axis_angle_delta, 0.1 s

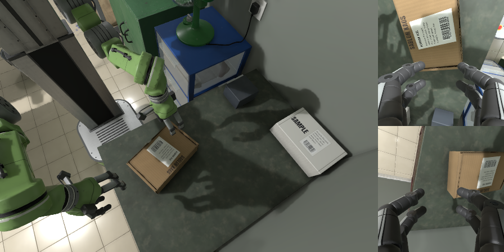R 649 -21 181, 5 33 -94, -26 92 30, 55, tips 18 -36 147, 18 36 146, -18 36 147, -18 -36 147. L 544 262 175, 18 6 -98, -98 -4 -19, 56, tips 18 36 147, 18 -36 147, -18 -36 147, -18 36 147. Base. Camera 821 137 799, -33 26 -91, 57 82 2

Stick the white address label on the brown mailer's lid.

right position: 0.0 0.0 0.0; rotation: -0.42 -0.67 -0.61 0.1; index: 0.0 -0.1 0.0; middle: 0.0 0.0 0.0; ring: 0.0 0.0 0.0
left position: -2.2 3.5 2.3; rotation: 0.24 -0.35 -0.91 8.8; gripper: 5.6; thumb: 0.0 0.0 0.0; index: 0.0 0.0 0.0; middle: 0.0 0.0 0.0; ring: 0.0 0.0 0.0
base: 0.0 0.0 0.0
